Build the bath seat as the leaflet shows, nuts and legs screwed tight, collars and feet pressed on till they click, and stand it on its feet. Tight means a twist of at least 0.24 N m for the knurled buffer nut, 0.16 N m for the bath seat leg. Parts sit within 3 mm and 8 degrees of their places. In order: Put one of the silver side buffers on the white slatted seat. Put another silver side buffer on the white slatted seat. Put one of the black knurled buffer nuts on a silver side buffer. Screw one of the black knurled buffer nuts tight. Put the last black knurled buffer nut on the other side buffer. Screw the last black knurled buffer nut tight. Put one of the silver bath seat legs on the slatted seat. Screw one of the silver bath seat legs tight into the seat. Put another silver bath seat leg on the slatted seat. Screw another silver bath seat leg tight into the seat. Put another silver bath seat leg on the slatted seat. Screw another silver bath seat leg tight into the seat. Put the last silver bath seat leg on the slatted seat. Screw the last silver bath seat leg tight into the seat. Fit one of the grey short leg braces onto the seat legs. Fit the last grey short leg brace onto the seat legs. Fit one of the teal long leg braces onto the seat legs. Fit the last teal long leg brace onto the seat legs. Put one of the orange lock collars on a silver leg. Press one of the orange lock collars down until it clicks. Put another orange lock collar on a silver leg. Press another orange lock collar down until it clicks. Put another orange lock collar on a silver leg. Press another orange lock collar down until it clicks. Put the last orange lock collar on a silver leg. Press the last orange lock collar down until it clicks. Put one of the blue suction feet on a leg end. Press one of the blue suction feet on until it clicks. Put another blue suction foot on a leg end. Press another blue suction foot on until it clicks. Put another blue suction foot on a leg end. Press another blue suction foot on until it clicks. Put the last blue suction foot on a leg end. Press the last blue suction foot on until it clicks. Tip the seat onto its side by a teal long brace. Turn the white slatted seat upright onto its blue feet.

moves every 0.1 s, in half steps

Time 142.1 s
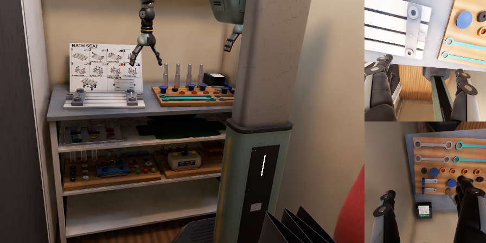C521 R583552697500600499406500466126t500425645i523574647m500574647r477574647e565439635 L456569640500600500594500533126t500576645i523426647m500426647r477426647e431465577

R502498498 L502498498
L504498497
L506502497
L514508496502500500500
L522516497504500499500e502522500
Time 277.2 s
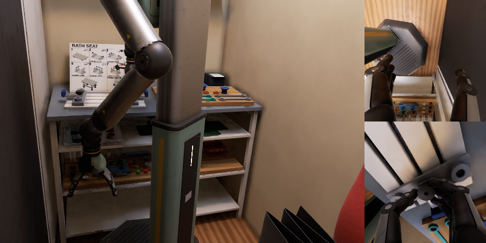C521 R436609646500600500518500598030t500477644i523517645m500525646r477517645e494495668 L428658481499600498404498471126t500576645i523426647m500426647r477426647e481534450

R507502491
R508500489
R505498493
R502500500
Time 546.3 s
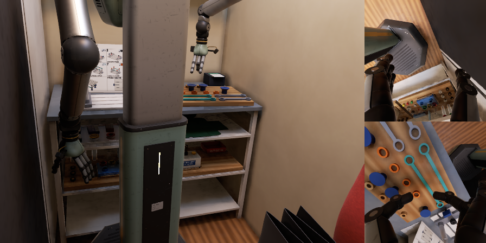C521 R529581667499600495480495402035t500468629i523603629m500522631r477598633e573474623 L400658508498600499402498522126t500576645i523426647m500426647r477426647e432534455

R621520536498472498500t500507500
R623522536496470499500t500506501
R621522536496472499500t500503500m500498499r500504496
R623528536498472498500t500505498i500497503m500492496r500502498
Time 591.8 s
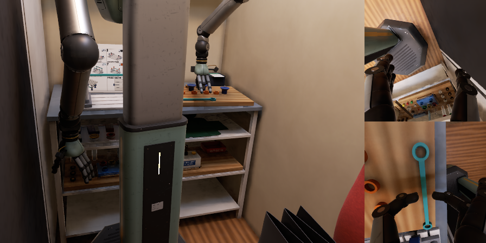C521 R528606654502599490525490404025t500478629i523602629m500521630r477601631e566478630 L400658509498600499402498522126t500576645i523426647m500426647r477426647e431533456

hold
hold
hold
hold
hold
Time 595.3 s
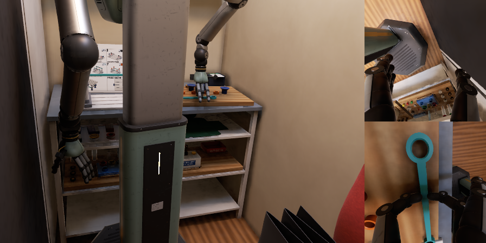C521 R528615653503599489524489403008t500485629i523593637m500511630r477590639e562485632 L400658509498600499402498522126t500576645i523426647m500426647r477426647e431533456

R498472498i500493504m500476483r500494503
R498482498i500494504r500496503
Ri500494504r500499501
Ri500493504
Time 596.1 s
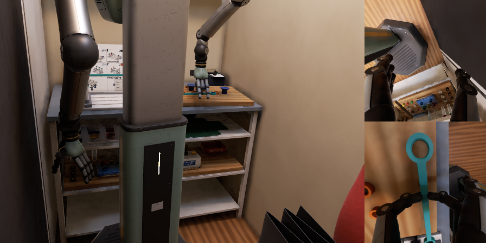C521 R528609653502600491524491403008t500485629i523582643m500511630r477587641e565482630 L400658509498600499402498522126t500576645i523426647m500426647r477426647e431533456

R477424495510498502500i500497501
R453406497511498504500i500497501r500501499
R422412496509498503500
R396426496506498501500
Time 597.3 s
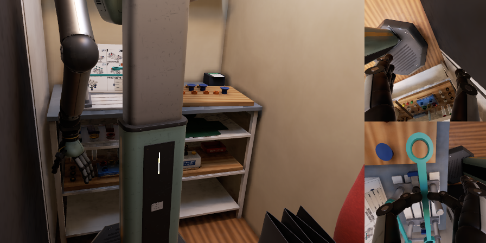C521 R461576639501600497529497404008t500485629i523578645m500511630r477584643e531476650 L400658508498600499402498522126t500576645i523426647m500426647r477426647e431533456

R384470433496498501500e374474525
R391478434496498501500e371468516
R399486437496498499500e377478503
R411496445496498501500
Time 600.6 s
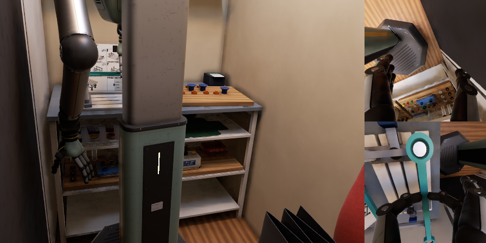C521 R431581621500600491531492405008t500485629i523578645m500511630r477584643e493477651 L400658508498600499402498522126t500576645i523426647m500426647r477426647e431533456

hold
hold
R502514500
R500532500
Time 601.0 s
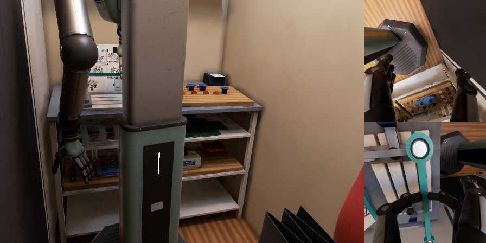C521 R431583621500600491531492405008t500485629i523578645m500511630r477584643e493479651 L400658508498600499402498522126t500576645i523426647m500426647r477426647e431533456

R500538498
R502536498
R502528498
R502518498
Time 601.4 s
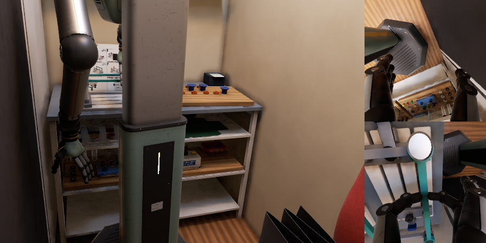C521 R431591621500600491531492405008t500485629i523578645m500511630r477584643e491484650 L400658508498600499402498522126t500576645i523426647m500426647r477426647e431533456

R502508500
hold
hold
Rt500510494i500499501m500479490
Rt500500507i500498501m500497506r500501499
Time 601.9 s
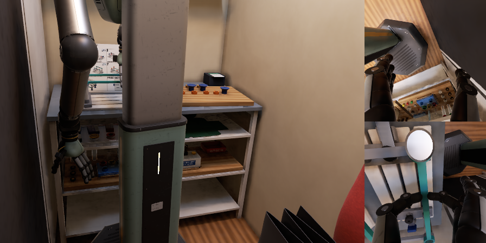C521 R431592621500600491531492405008t500485629i523578645m500511630r477584643e491484650 L400658508498600499402498522126t500576645i523426647m500426647r477426647e431533456

Rt500474519i500497501m500526519r500496501
Rt500451518i500496501m500549519r500492502
Rt500443509i500497501m500559509r500494501
Rt500460501m500541500r500497500
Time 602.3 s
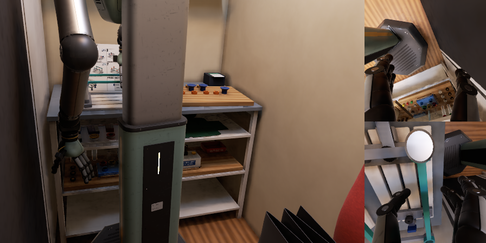C521 R431592621500600491531492405084t500449649i523575646m500551651r477575647e491485650 L400658509498600499402498522126t500576645i523426647m500426647r477426647e431533456

Rm500522496r500499500
Rt500490497m500509497
Rt500494498m500504499r500499500
R500486498506500499500t500502498i500496500m500498499r500496500
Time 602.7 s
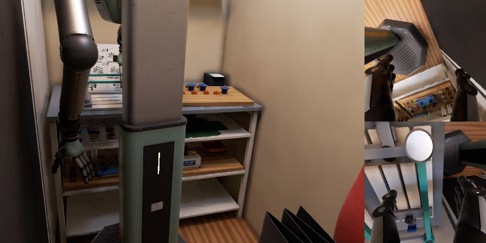C521 R431592621500600491531492405126t500427646i523574646m500573647r477574647e491484650 L400658508498600499402498522126t500576645i523426647m500426647r477426647e431533456

R500462498514500500500t500507499i500493500m500493500r500493500e490470503
R504432499514500502500t500511500i500490500m500490500r500490500e495452505
R510406502508500501500t500510500i500489500m500489500r500490500e516436510
R534404521504502499500t500508500i500489500m500489500r500489500
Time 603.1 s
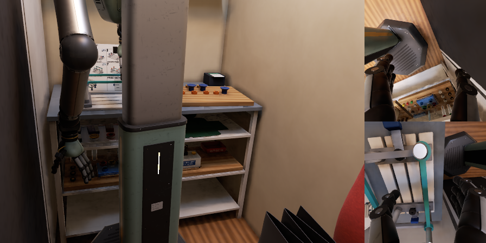C521 R432579622499600500531500405109t500436645i523564647m500563647r477564647e492475651 L400658508498600499402498522126t500576645i523426647m500426647r477426647e431533456

R568430546t500506500i500489500m500489500r500489500
R595464564500504498500t500505500i500489500m500489500r500489500
R606502573498504500500t500505500i500488500m500489500r500489500
R608528570498504500500t500506500i500488500m500489500r500489500e620504490
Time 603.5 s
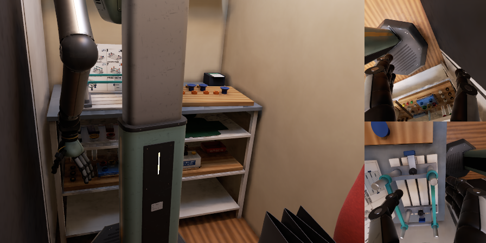C521 R450570635499600500529500404090t500443646i523551647m500550647r477551647e514468653 L400658508498600499402498522126t500576645i523426647m500426647r477426647e431533456

R611536566500504498500t500507499i500488500m500489500r500489500e609506483
R611534564502504498500t500508499i500488500m500489500r500489500e609508471
R610532560500504500500t500509500i500489500m500488500r500489500e600514466
R610532558500504500500t500510500i500495500m500495500r500495500e592508464
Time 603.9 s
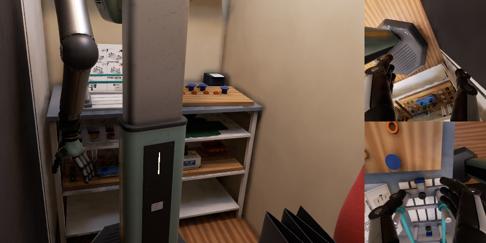C521 R474578650499600500526500403070t500450645i523537647m500538647r477539647e538470647 L400658508498600499402498522126t500576645i523426647m500426647r477426647e431533456

R612534558t500510500i500495500m500495500r500495500e583510461
R612534558502504500500t500510500m500497500r500496500e573508460
R612534558t500510500
R614534557500504500500t500503499i500497499m500497499r500497499
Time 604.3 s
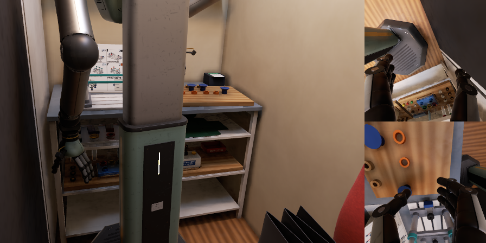C521 R499586664499600500523500403055t500461645i523533647m500533647r477533647e555472639 L400658509498600499402498522126t500576645i523426647m500426647r477426647e431533456

R610532556500504500500t500511498i500493499m500493499r500492499
R612532556502504498500t500502500i500499500m500499500r500499500
R614532555502504498500t500504500i500499500m500499500r500499500
R612532556502504500500t500500501i500503500m500503500r500503500
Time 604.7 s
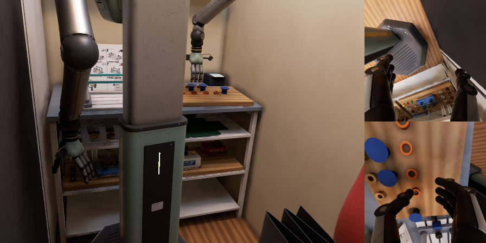C521 R523594677500600500521500402046t500466645i523529646m500530647r477530647e561475634 L400658509498600499402498522126t500576645i523426647m500426647r477426647e431533456

R614532557502504500500i500503500
R608530554502504500500m500502500
R597526550500504500500
R581522540
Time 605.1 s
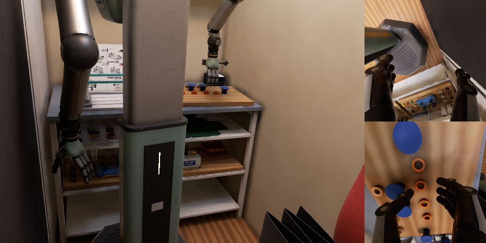C521 R547601690499600499518499402048t500466645i523532646m500532646r477532646e559479635 L400658509498600499402498522126t500576645i523426647m500426647r477426647e431533456

R557514528502502500500
R535506517e492520501
R513500504
R504498497502500498500
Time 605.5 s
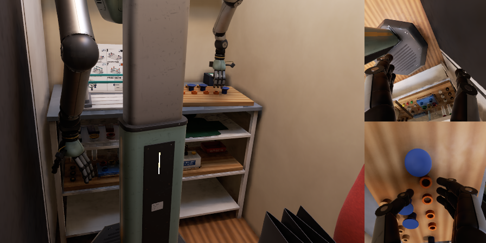C521 R556604695499600500517500401048t500466645i523532646m500532646r477532646e557483636 L400658509498600499402498522126t500576645i523426647m500426647r477426647e431533456

hold
hold
R500514500
R500530500
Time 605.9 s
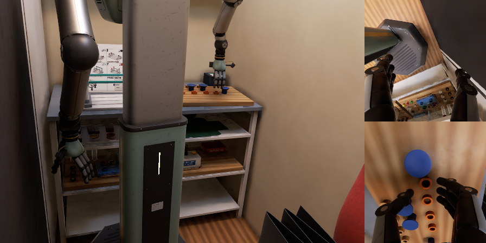C521 R556605695500600500517500401048t500466645i523532646m500532646r477532646e556484636 L400658508498600499402498522126t500576645i523426647m500426647r477426647e431533456

R500536500
R500534500
R498526498
R499520496
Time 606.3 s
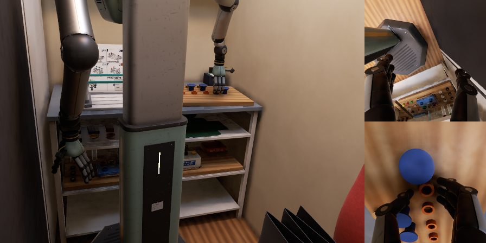C521 R556613695500600500517500401048t500466645i523532646m500532646r477532646e552490638 L400658509498600499402498522126t500576645i523426647m500426647r477426647e431533456

R499510496
hold
hold
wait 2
R498496498500500498500
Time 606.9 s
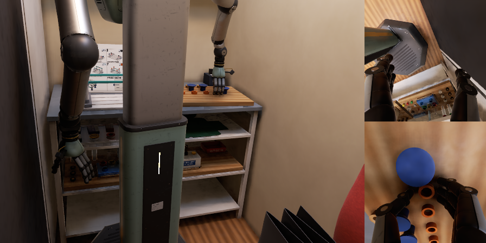C521 R556615695500600500517500401048t500466645i523532646m500532646r477532646e551491638 L400658509498600499402498522126t500576645i523426647m500426647r477426647e431533456

hold
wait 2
Rt500502500i500499500m500499500r500498500
Rt500506500i500495500m500495500r500495500
R500496498t500509500i500492500m500492500r500492500
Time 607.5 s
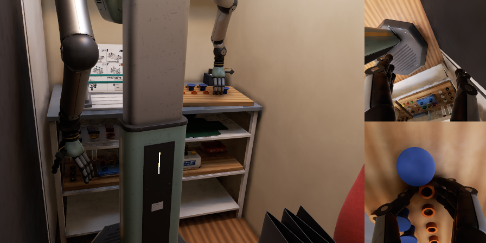C521 R556615695500600500517500401046t500468645i523531646m500531646r477531646e551491638 L400658509498600499402498522126t500576645i523426647m500426647r477426647e431533456

Rt500511500i500489500m500489500r500489500
Rt500512499i500489500m500488500r500488500
Rt500511499i500489500m500489500r500489500
Rt500507497i500499499m500497498r500499499
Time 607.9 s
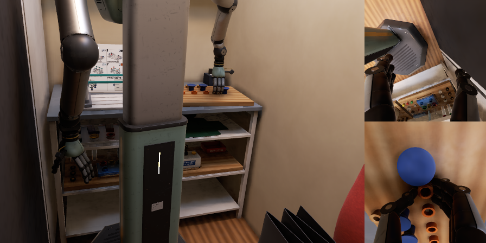C521 R556614695500600500517500401030t500476646i523519646m500524648r477518647e551491638 L400658509498600499402498522126t500576645i523426647m500426647r477426647e431533456

R499498496t500514494i500498498m500492496r500498498
R499496496t500520491i500497497m500488495r500496497
R499484496t500517493m500486495
R500472498t500516494i500494499m500481495r500494498
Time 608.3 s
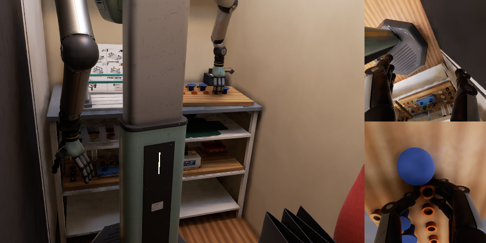C521 R556613695500600500517500401028t500482643i523516644m500528647r477515644e552490638 L400658509498600499402498522126t500576645i523426647m500426647r477426647e431533456

R500470498m500477494
R497472496
R497482496t500515495m500476493r500496499
hold
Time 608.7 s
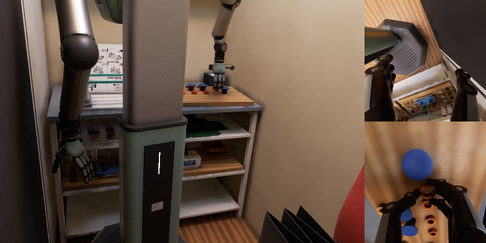C521 R556608695500600500517500401028t500482643i523512644m500528647r477513644e555486637 L400658508498600499402498522126t500576645i523426647m500426647r477426647e431533456

R500498498
hold
R497494496t500516494i500498500m500475492r500498500
R491476495
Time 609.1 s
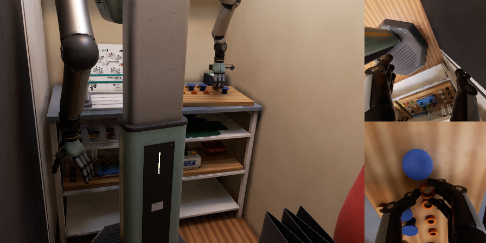C521 R555608695500600500517500401028t500482644i523511644m500528647r477512644e555486637 L400658509498600499402498522126t500576645i523426647m500426647r477426647e431533456

R478456491
R449448486500500502500
R422450478
R405460474
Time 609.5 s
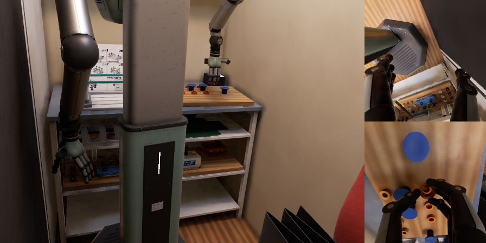C521 R545598692500600500517500401028t500482644i523511644m500528647r477512644e560480635 L400658508498600499402498522126t500576645i523426647m500426647r477426647e431533456

R399470473
R399486473
R405500476e473500520
R432516482e471506521
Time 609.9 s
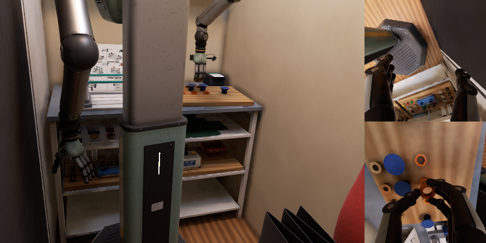C521 R524595687500600500517500401028t500482644i523511644m500528647r477512644e557478637 L400658509498600499402498522126t500576645i523426647m500426647r477426647e431533456

R464526489i500498499m500474492e478512514
R485520492e489512506
Re494500503
hold
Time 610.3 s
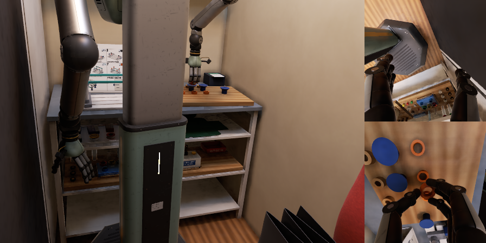C521 R519599685500600500517500401028t500482644i523511644m500527648r477512644e554480639 L400658509498600499402498522126t500576645i523426647m500426647r477426647e431533456

hold
B500500501
B500500511
B500501529
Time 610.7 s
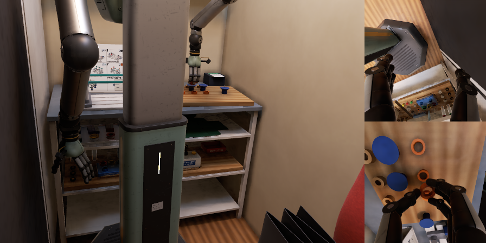C521 R517599686500600500518500402028t500482644i523511644m500527648r477512644e552480640 L400658508498600499402498521126t500576645i523426647m500426647r477426647e432533456

B501501544
B501501550
B500501545
B500501532
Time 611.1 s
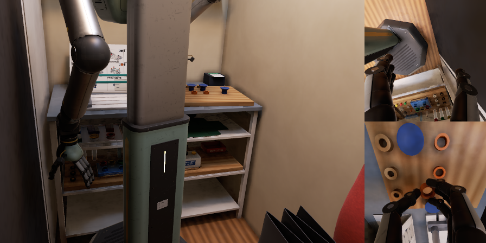C521 R493599692500600500532500405028t500482644i523511644m500527648r477512644e534480651 L402658499498600498400498507126t500576645i523426647m500426647r477426647e441533452

B500501513
hold
Rt500516494m500474491
hold
